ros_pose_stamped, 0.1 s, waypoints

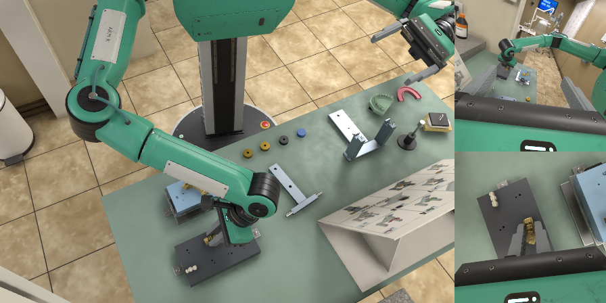R 657 -142 41, 4 -51 -86, -100 -8 0, 15. L 430 294 331, 33 -94 -7, -92 -34 20, 110. Base. Camera 954 -160 899, -52 9 -85, 17 99 0
right_pose: {position: {x: 0.6575, y: -0.1421, z: 0.0415}, orientation: {x: 0.707, y: -0.656, z: 0.194, w: 0.178}}
right_gripper: {position: 0.0152}
left_pose: {position: {x: 0.4298, y: 0.2939, z: 0.3314}, orientation: {x: 0.636, y: -0.361, z: 0.514, w: 0.449}}
left_gripper: {position: 0.1100}
base: {forward: 0.0000, left: 0.0000, turn_left: 0.000}

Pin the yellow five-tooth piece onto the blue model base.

right_pose: {position: {x: 0.6573, y: -0.1430, z: 0.0566}, orientation: {x: 0.709, y: -0.653, z: 0.197, w: 0.179}}
right_gripper: {position: 0.0000}
left_pose: {position: {x: 0.4295, y: 0.2931, z: 0.3317}, orientation: {x: 0.636, y: -0.362, z: 0.514, w: 0.449}}
base: {forward: 0.0000, left: -0.0001, turn_left: 0.000}
